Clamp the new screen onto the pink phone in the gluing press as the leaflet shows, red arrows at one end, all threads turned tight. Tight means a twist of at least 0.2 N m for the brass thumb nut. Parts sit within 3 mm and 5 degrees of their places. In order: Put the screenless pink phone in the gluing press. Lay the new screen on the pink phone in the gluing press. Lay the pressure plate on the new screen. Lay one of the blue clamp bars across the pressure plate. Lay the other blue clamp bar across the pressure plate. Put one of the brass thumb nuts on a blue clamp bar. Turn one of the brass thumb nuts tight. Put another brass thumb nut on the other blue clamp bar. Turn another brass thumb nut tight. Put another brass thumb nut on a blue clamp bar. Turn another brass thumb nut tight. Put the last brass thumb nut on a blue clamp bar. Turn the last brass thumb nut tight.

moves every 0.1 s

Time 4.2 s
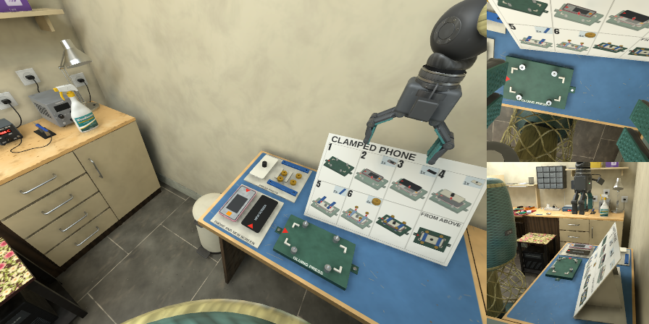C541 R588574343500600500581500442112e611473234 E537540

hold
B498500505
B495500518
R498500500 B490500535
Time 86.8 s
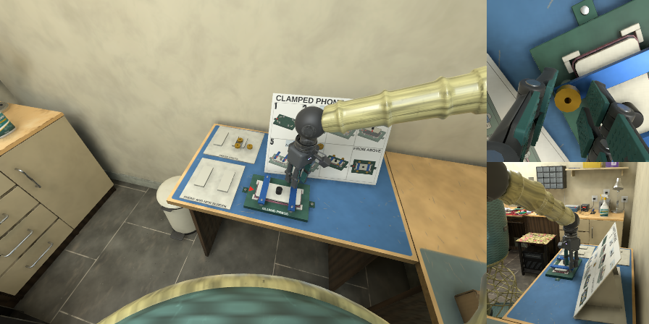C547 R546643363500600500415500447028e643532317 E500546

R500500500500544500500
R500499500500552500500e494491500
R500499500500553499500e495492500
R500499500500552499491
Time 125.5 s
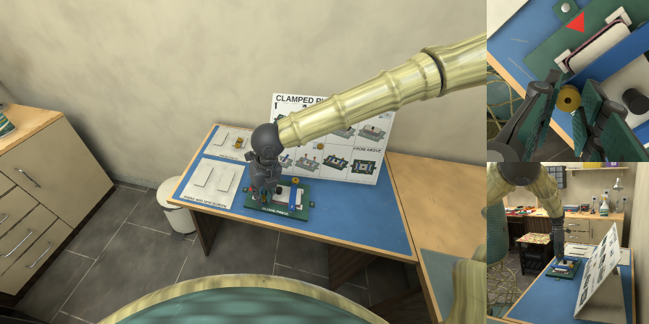C547 R515643344500600500593500536023e619525333 E500546

hold
hold
hold
hold
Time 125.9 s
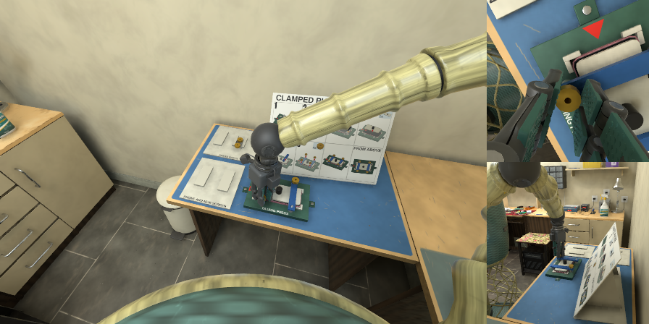C547 R515642344500600500581500559022e620526333 E500546

R500499499500507500500
R500499499500515499500
R500499499500518499500e497497500
R499499500500516500500
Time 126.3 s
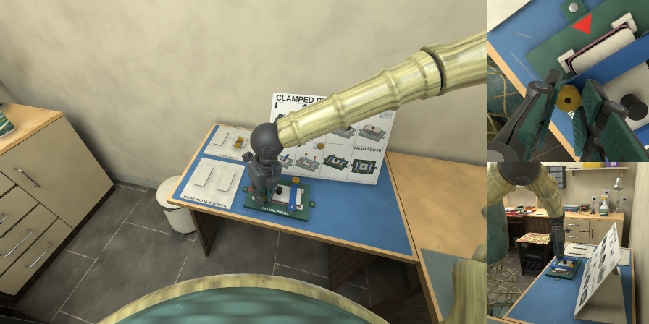C547 R516642344501600500591499543023e619525332 E500546

R500500500500510500500
hold
R500500500500502500500
hold
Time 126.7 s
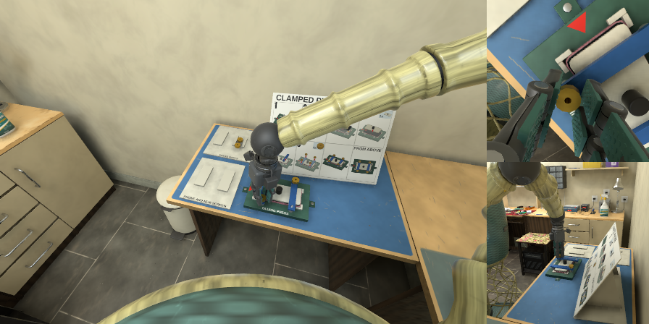C547 R515642344500600500593500538022e619524332 E500546

R500500499500502500510
hold
hold
R499499500
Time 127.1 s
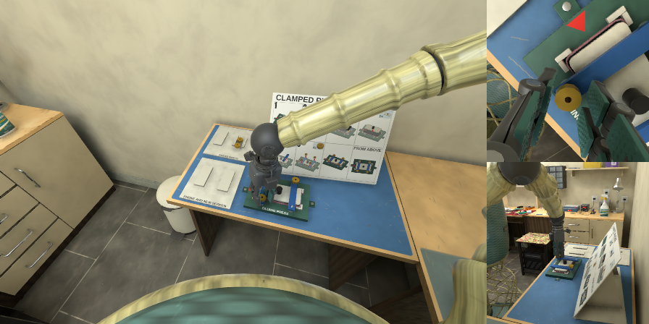C547 R515642344500600500593500537033e619524332 E500546

R499498500
R500494500
R499489503
R496484515500502500500e500496498
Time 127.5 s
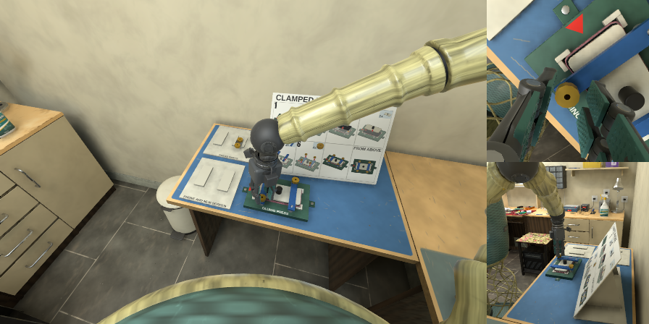C547 R515639345500600500593500536033e619523331 E500546

R493484530500505500500e496498502
R490490545500508500500e489501508
R487496553500510500500e483505513
R487499557500510500500e480508515
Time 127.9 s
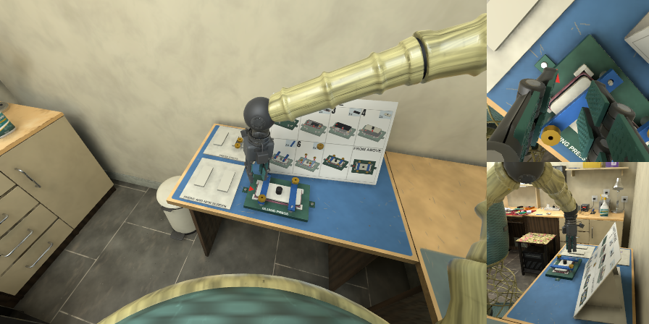C547 R510635365500600500597500524033e615524334 E500546

R487499558500510500500e478508516
R487500558501510500500e476509517
R486500558501510500500e475510517
R486501558501511500500e473512517
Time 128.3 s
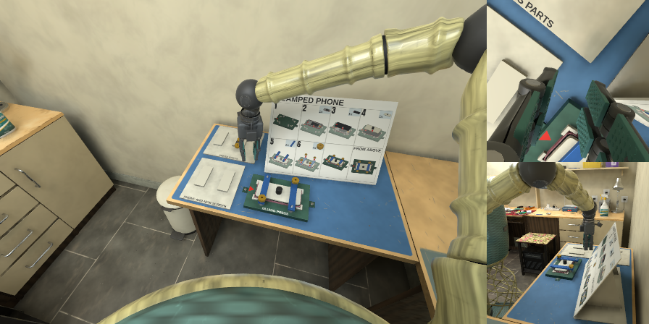C547 R504635390500600499600500509033e604528341 E500546

R487500559501511500500e472513517
R487501559501510500500e469515518
R487501558501510500500e469515517
R487504555501510500500e468517516
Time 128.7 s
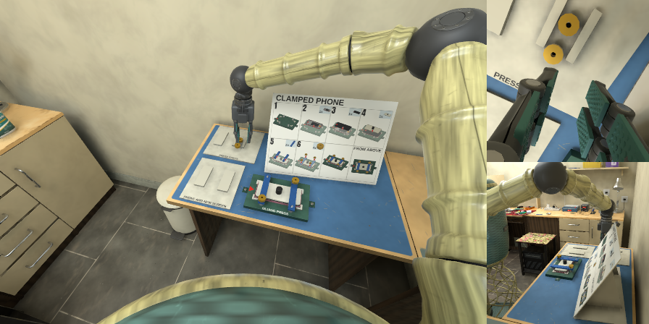C547 R498635415500600498600500494033e591535349 E500546

R489506549502509500500e470518515
R492512536502506500500e476518512
R495515522501504500500e484514508
R498511510e493509504
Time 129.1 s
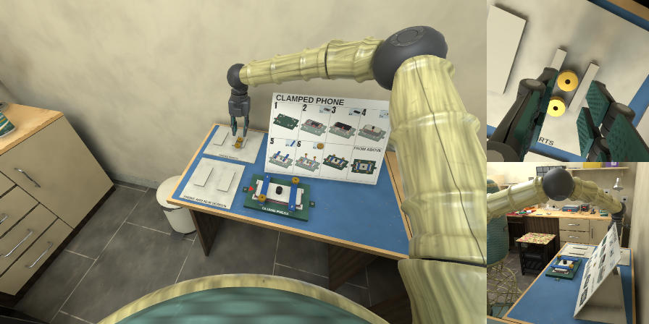C547 R495640428500600498599500485033e581542354 E500546

Re498502501
hold
hold
hold
hold
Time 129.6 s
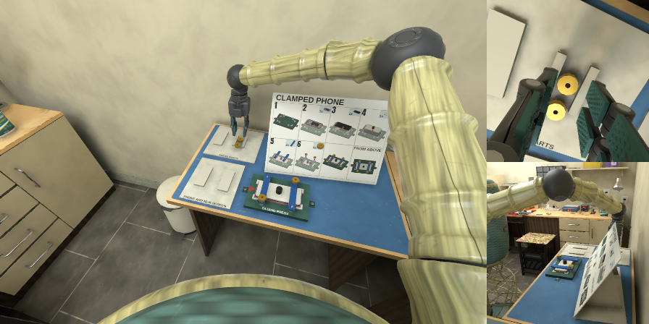C547 R495640428500600499599500485033e580542354 E500546

R499509500
R499517500
R500520500e499512504
R501516500e500510503
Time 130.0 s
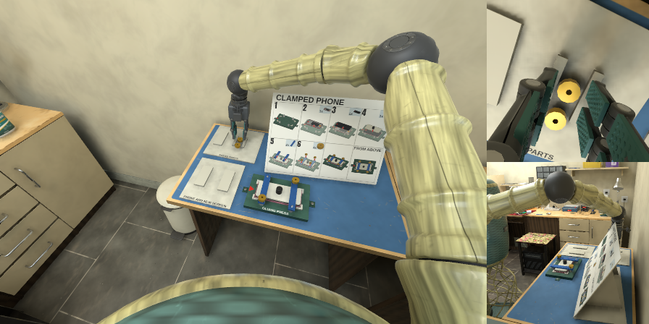C547 R495646428500600499599500485033e580545355 E500546

R501512500e499506502
R499507500e499504501
Re499502501
R500501499500500500484
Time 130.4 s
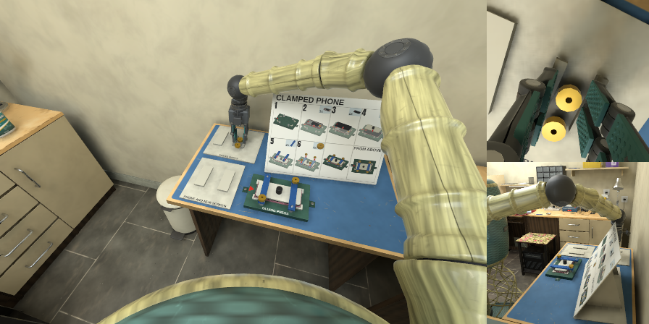C547 R495650429500600499599500485033e579547356 E500546

hold
hold
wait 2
R500500500
R500500500501500500490
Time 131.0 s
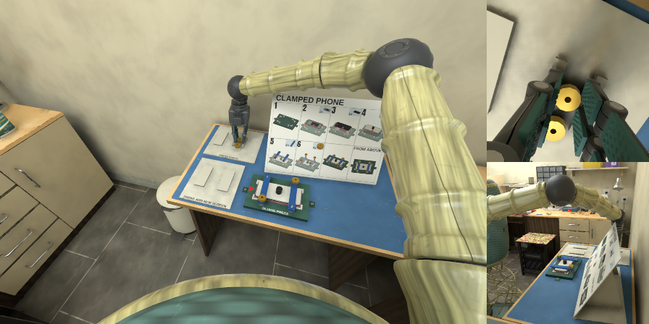C547 R495650428500600499599500485023e579547356 E500546

hold
hold
hold
hold
R500490500
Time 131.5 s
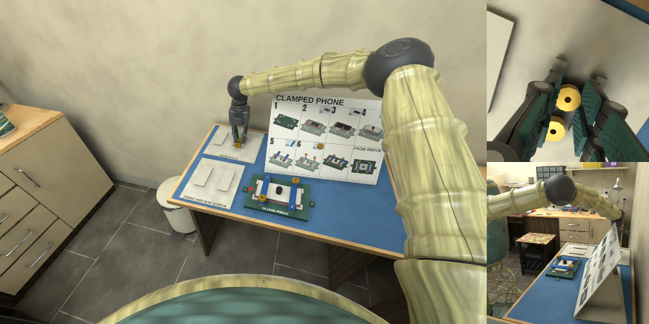C547 R495650428500600500599500485022e579547356 E500546

R500479499e503490497
R502467492500497499500e509483493
R504464483499494500500
R509470467499488500500
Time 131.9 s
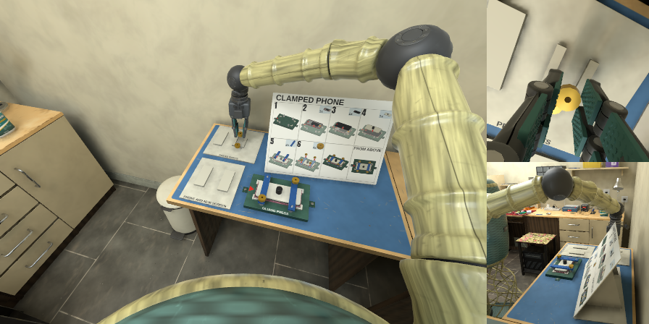C547 R496636423500600500600500492022e586537351 E500546

R514480452499482500500e535478483
R517490443500479500500e540484482
R518497441499478500500e539488482
R517501440499477500500e537491482
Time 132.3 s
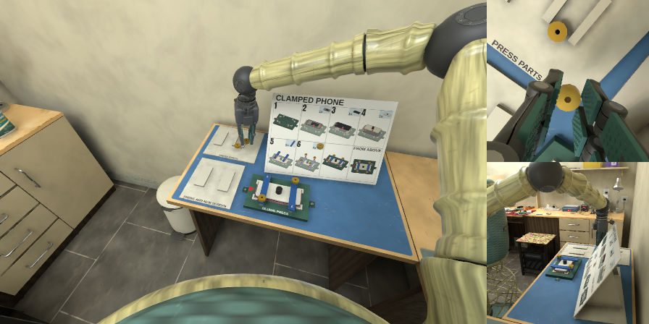C547 R503633403500600501598500519022e599532345 E500546

R517500440499475500500e536493481
R519500440499470500500e536497481
R520500442498463499500e536500481
R520500448498457499500e533504483
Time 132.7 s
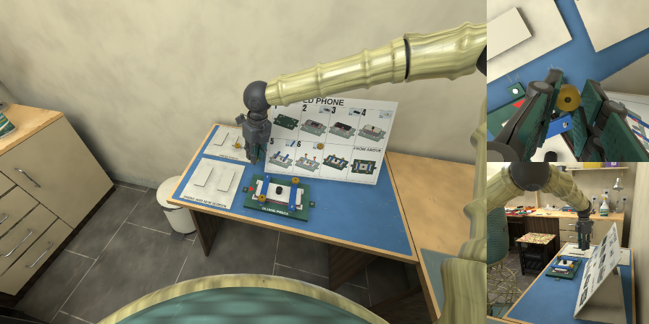C547 R511633377500600501580499560022e615529337 E500546

R518500456499452500500e531507484
R516500466499450500500e527509487
R514500475499449499500e522511490
R513500482499449499500e520511491
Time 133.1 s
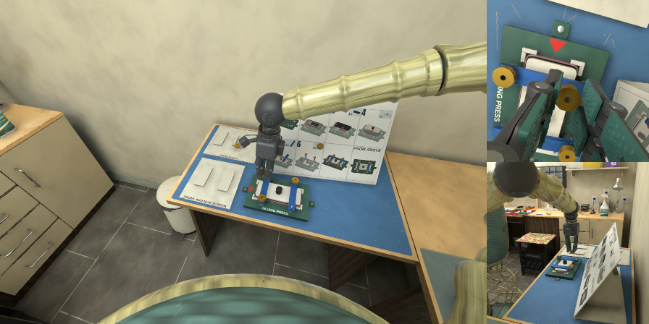C547 R519633362500600501519499598022e627533331 E500546

R512500484499450500500e518511491
R512500485499450500500e518510491
R512500485500450500500e517510491
R511500485500450500500e518510490
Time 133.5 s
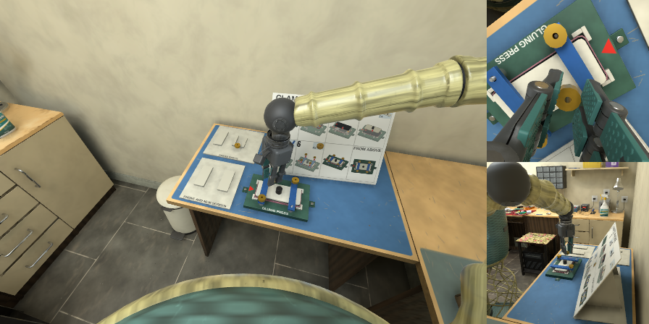C547 R524633355500600501447500585022e635537327 E500546

R512500485500450500500e517509489
R512500485499450500500e517509489
R512500486499450500500e516508489
R512500486500450500500e514509489
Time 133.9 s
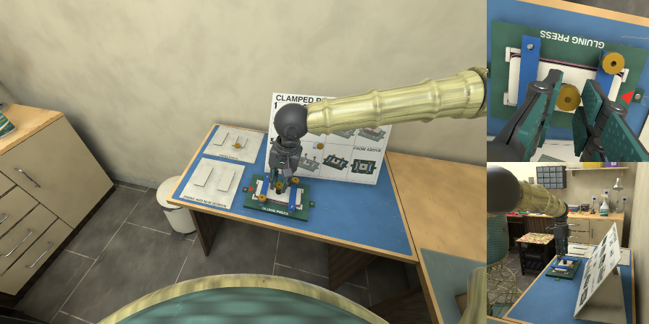C547 R530633349499600500403499526022e642541322 E500546

R511499486500450500500e515508489
R512499485500450500500e514508488
R512500485500450499500e515508488
R511501485499451500500e512509489
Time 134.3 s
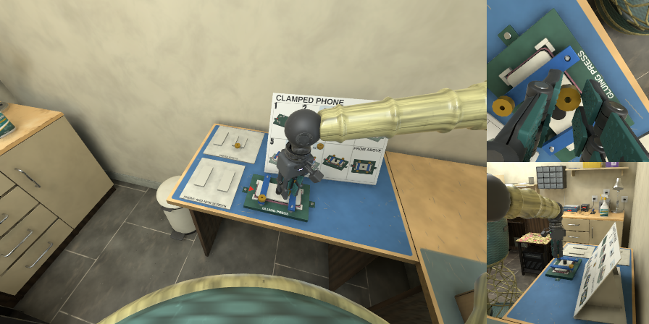C547 R535633343499600501412500453022e649545317 E500546

R510503487499454500500e511508490
R509509489500462500500e510509492
R507513492500471500500e506510496
R504514495500484500500e503508499
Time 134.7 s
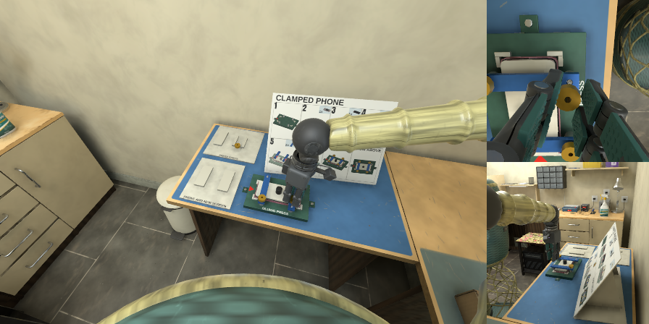C547 R539637338499600500454499411022e654550314 E500546

R501511498e501506501
R499506500
R499501500500500500500
hold
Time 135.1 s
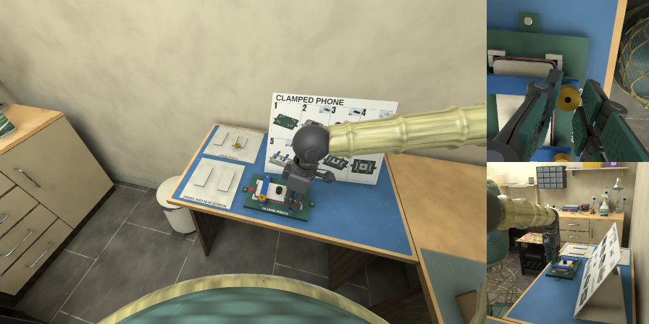C547 R540639338499600500455500410022e654550314 E500546

hold
R500501500
R500502500
R500503499
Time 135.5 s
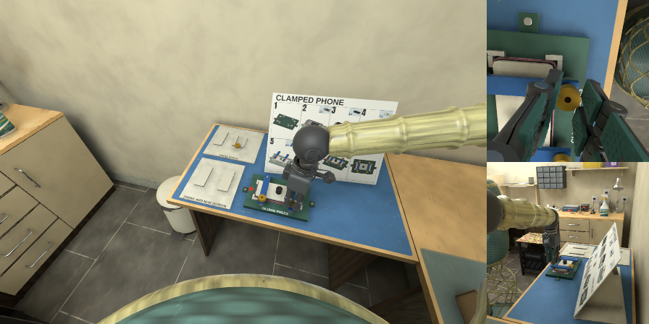C547 R540640338499600500455500411022e654551314 E500546

R500504499500503500500
R499503500500521500500
R499501500500539500500e499500501
R500501499500548499500
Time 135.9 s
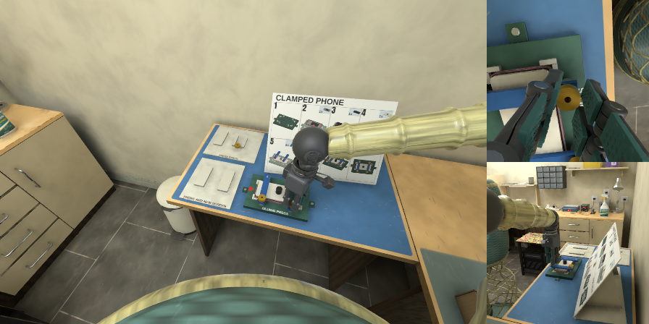C547 R540641338499600500431499427022e653551315 E500546

R500501500500551500500e499500500
R500501500500551500500
R500501500500550500500e499500500
R500501500500550499500e500501501
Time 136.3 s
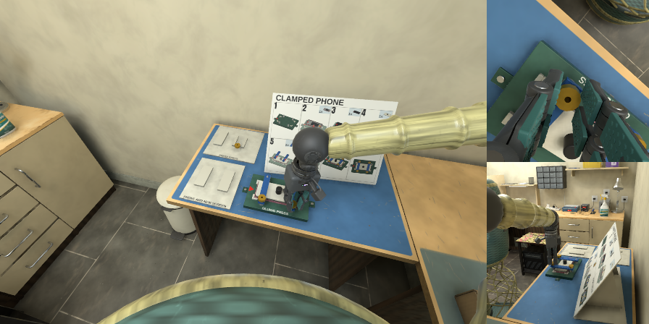C547 R540641338499600500400499504022e653550315 E500546

R500501499500550499500
R500501499500550500500e499497500
R500501499500551500500e500501500
R500501499500550500500
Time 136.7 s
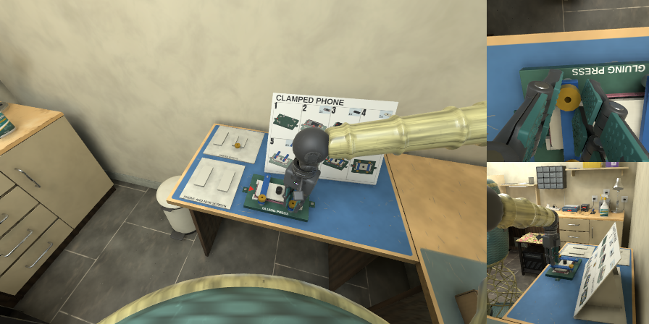C547 R540641338500600500423499564022e653549315 E500546

R500501499500550500500e500499500
R500501499500551499500
R500500499500551499500e500498501
R500500499500550500500
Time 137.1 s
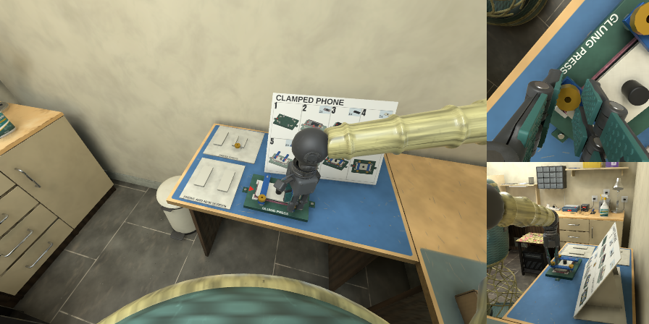C547 R540641338500600501488499599022e652548315 E500546

R500500499500550500500e500500500
R500501499500551500500
R500501499500552500500e498500501
R500501499500553500500
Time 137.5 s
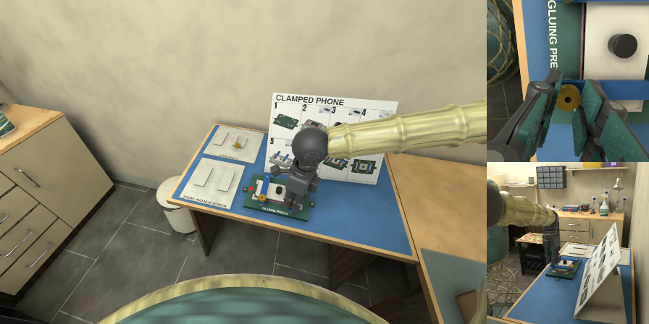C547 R540641338500600501560499580022e652548315 E500546

R500500499500553500500e500499500
R500500499500552500500
R500500499499552500500e499499500
R500500499499553500500
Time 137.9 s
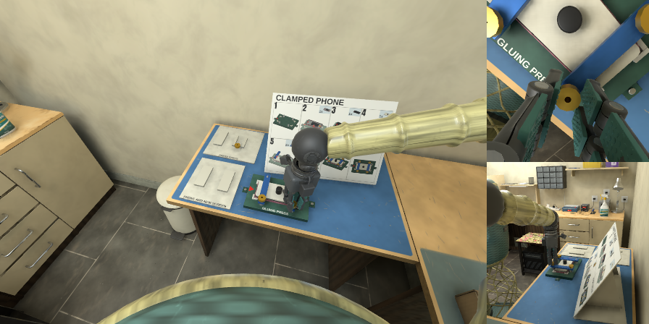C547 R540641338500600500599500514022e652546315 E500546

R500500499500553500500e500499500
R500500499500553500500
R500500499500552500500e501499499
R500500499500552500500
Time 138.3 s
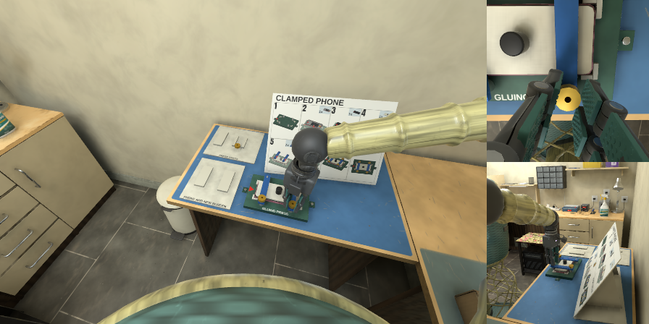C547 R540641338500600500580500440022e651546315 E500546

R500500499500552500500e499499500
R500500499500552500500
R500500499500537500500e499501500
R500500499500516500500
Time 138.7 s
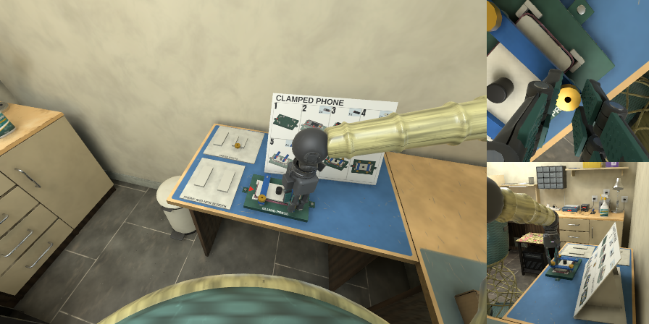C547 R540641338500600500523500403022e651545315 E500546

hold
hold
R500500499500478500511
R500500499500456500500e500501500
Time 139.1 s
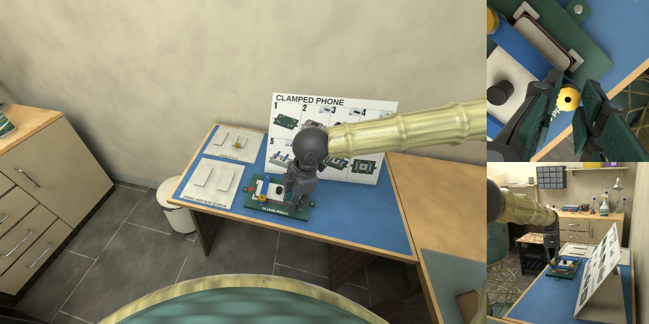C547 R540641338499600500531500405022e652545314 E500546

R500500499500447499500e499504502
R499500500500447499500
R499501500499448500500e500502501
R500500500499448500500
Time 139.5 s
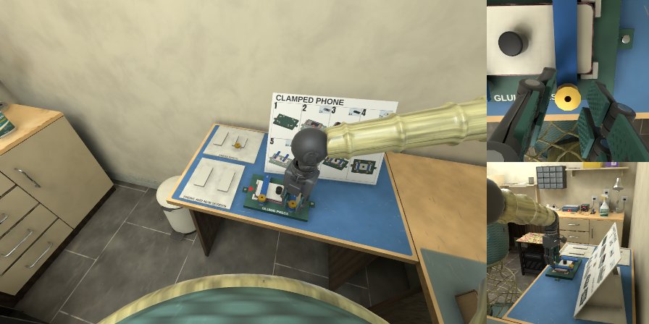C547 R540641337500600500589500455033e651546315 E500546

R500500500500447500500e502504500
R500499500500447500500
R500500500500448500500e501503500
R499499500500448500500e501503500
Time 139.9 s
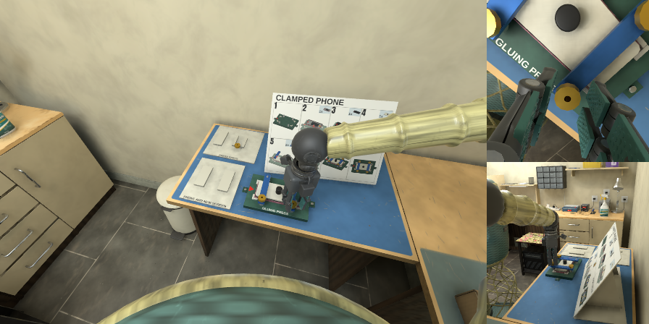C547 R540641338500600500595500531033e652547315 E500546

R499500500500447500500
R500500500500448500500e500502500
R500499500500448500500e501505500
R500500500500448500500
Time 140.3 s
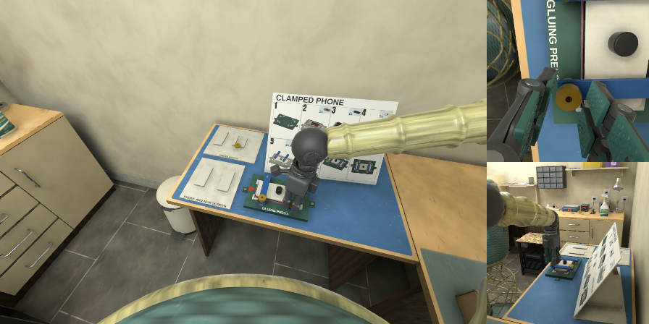C547 R540641338500600500536500593033e652548315 E500546

R500501500500449500500e500502500
R499500500500450500500
R499500500500450500500e501503500
R500500500500450500500
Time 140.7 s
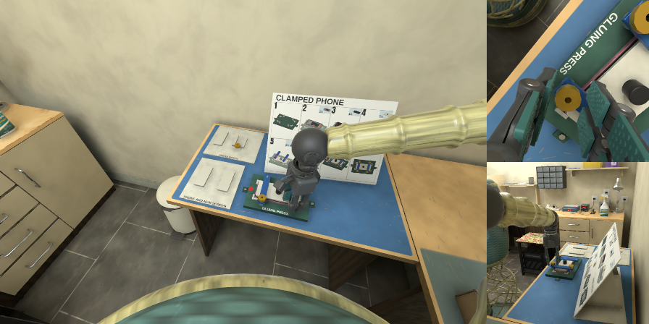C547 R540641338500600501471499596033e652549315 E500546

R500500500499450500500e503502499
R500499500500449500500e501502499
R499500500500450500500e501504500
R499499500500450500500
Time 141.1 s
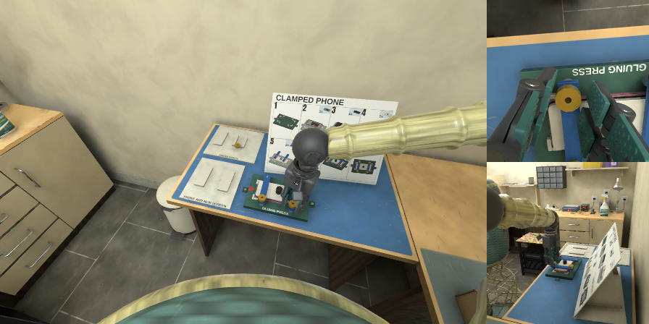C547 R540641338500600500409500542033e653549315 E500546

R500500500500450500500e500502500
R500499500500450500500
R500500499500450500500e501503500
R499500500500450500500
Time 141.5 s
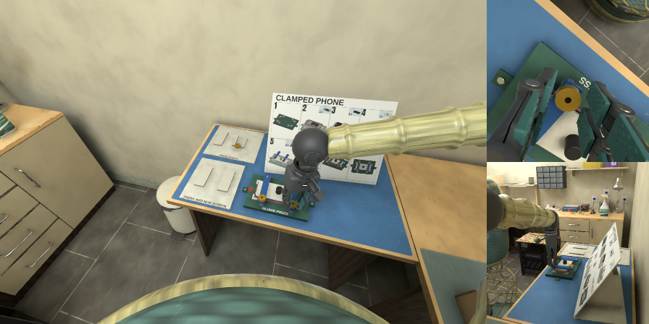C547 R540642338500600500405500468033e653550315 E500546

R500500500500450500500e502503499
R500500500500450500500
R500500499500450500500e500504500
R499500500500465500500
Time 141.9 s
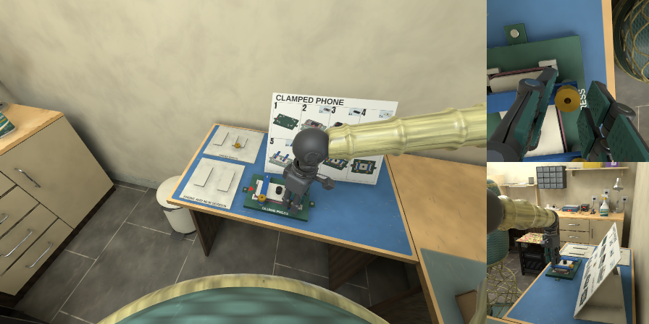C547 R540641338500600500444500417033e653551315 E500546

R499500500499486500483
R499500500500512500500
R500500500500535500500e501499499
R500500499500547500500
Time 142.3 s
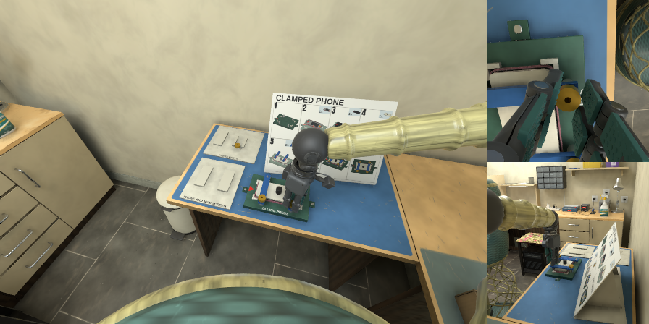C547 R540641338499600500435500424023e653551315 E500546

R500500499500550500500e499501500
R500500499500550500500
R500500499500550500490e499499500
R500500499500550499500
